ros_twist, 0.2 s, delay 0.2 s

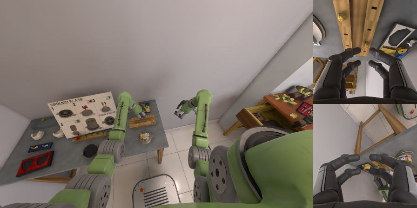R 510 -279 142, 32 32 -89, -76 65 -4, 19, tips 19 -17 130, 18 17 131, -18 17 131, -18 -17 131. L 597 -31 74, 5 -41 -91, 99 11 1, 19, tips 18 18 146, 18 -17 146, -18 -18 146, -18 18 146. Base. Camera 109 -19 779, 62 -15 -77, -23 -97 0

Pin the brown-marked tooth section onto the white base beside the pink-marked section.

right_twist: {linear: {x: 0.000, y: 0.000, z: 0.000}, angular: {x: 0.00, y: 0.00, z: 0.00}}
right_gripper: {position: 0.019}
right_thumb: {thumb_x: 0.000, thumb_y: 0.000, thumb_z: 0.000}
right_index: {index_x: 0.000, index_y: 0.000, index_z: 0.000}
right_middle: {middle_x: 0.000, middle_y: 0.000, middle_z: 0.000}
right_ring: {ring_x: 0.000, ring_y: 0.000, ring_z: 0.000}
left_twist: {linear: {x: 0.002, y: -0.005, z: -0.058}, angular: {x: 0.00, y: 0.02, z: -0.17}}
left_gripper: {position: 0.020}
left_thumb: {thumb_x: 0.000, thumb_y: 0.000, thumb_z: 0.000}
left_index: {index_x: 0.000, index_y: 0.000, index_z: 0.000}
left_middle: {middle_x: 0.000, middle_y: 0.000, middle_z: 0.000}
left_ring: {ring_x: 0.000, ring_y: 0.000, ring_z: 0.000}
cmd_vel: {linear: {x: 0.000, y: 0.000}, angular: {z: 0.00}}
